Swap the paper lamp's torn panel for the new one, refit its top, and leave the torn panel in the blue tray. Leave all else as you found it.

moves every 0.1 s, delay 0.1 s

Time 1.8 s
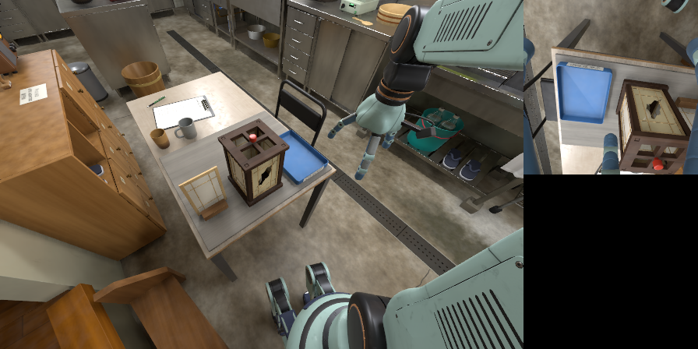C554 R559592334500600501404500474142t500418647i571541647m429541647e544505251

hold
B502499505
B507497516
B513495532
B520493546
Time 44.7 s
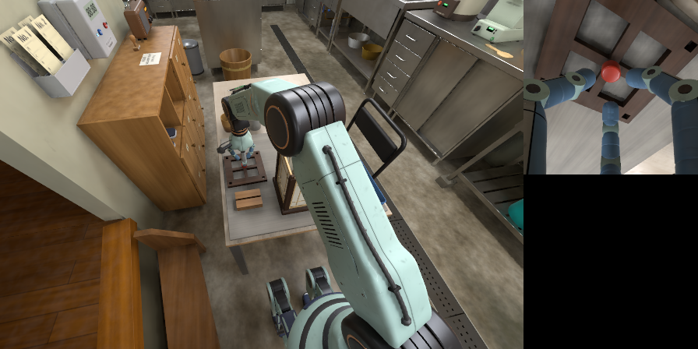C554 R476654379500600500478500598034t500475647i522512647m479512646e514551312

hold
hold
R499511501
R499523501
R500526501
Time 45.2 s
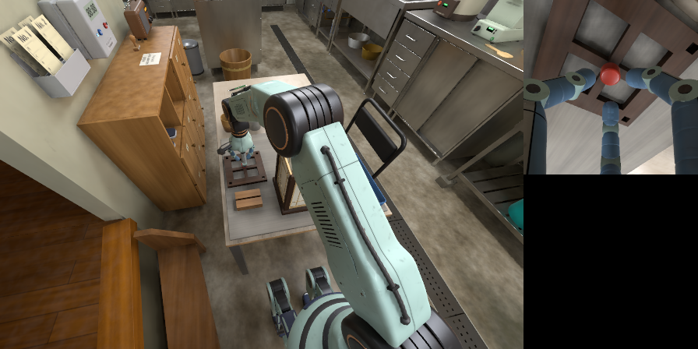C554 R476659379500600500478500598034t500475647i522512647m479512646e513553313

R500521501
R500513500
hold
hold
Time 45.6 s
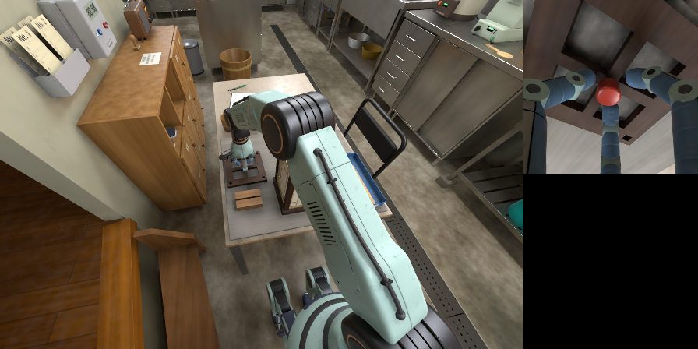C554 R476665379500600500478500598034t500475647i522512647m479512646e512557315

hold
Rt500506500i495497500m504498501
hold
Rt500506500m504498500
Rt500506500i495497500m505497500
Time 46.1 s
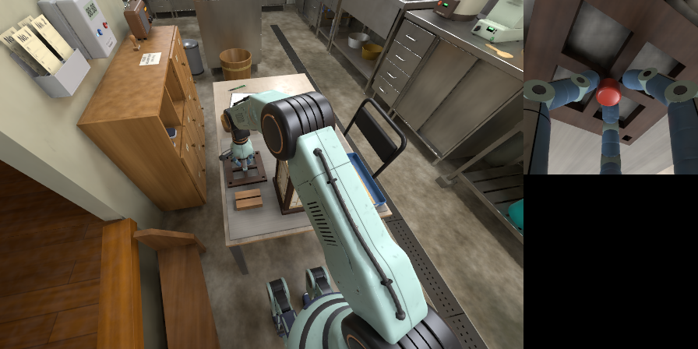C554 R476665379500600500478500598025t500480647i518510647m482511647e512557315

Rt500501500i495497500m505497500
Ri495497500m505497500
Rt500503499i498499499m503498499
Rt500511496i491495495m510494495
R500500500500500501500t500517492i483491489m518490489
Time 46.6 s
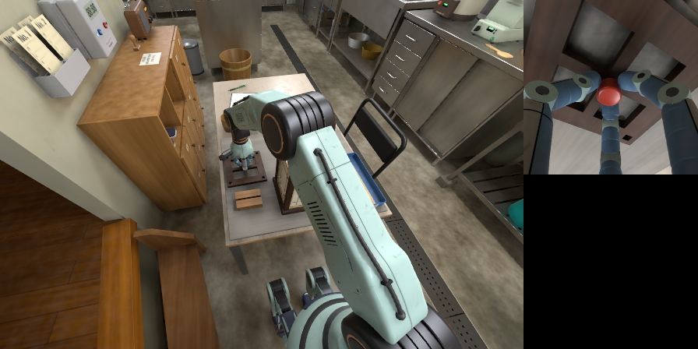C554 R476665379500600500478500598020t500482647i515508647m484509648e512557315

R500500500t500520490i478488486m523487485
hold
Rt500516492i482489489m519488488
Rt500513494i485491491m516490490
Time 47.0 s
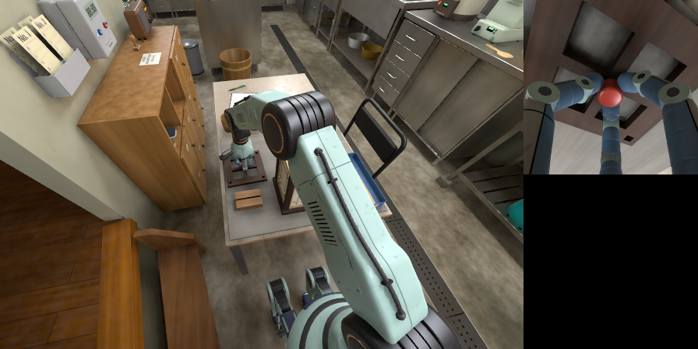C554 R476665379499600500478500598018t500483647i514508646m485509647e513556315

hold
hold
R500490500
R500479500
R500464500
